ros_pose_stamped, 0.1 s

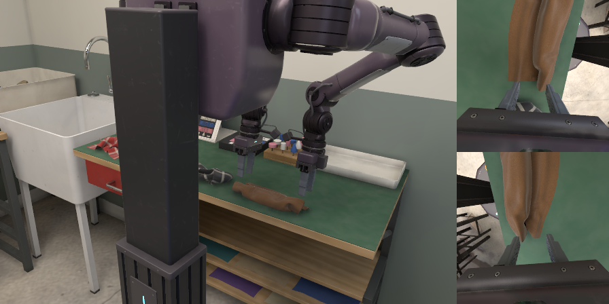R 374 -113 885, -16 0 -99, 99 5 -16, 48. L 366 99 884, -16 -1 -99, -99 -5 16, 48. Base. Camera -565 -488 1404, 76 53 -38, 58 -81 2
right_pose: {position: {x: 0.3736, y: -0.1130, z: 0.8852}, orientation: {x: -0.688, y: -0.721, z: 0.057, w: 0.056}}
right_gripper: {position: 0.0479}
left_pose: {position: {x: 0.3663, y: 0.0990, z: 0.8841}, orientation: {x: 0.722, y: -0.687, z: -0.054, w: 0.057}}
left_gripper: {position: 0.0478}
base: {forward: 0.0000, left: 0.0000, turn_left: 0.000}

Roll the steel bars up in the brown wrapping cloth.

right_pose: {position: {x: 0.3718, y: -0.1112, z: 0.8868}, orientation: {x: -0.690, y: -0.723, z: 0.017, w: 0.015}}
left_pose: {position: {x: 0.3650, y: 0.0976, z: 0.8857}, orientation: {x: 0.724, y: -0.689, z: -0.016, w: 0.015}}
base: {forward: -0.0001, left: -0.0002, turn_left: 0.000}
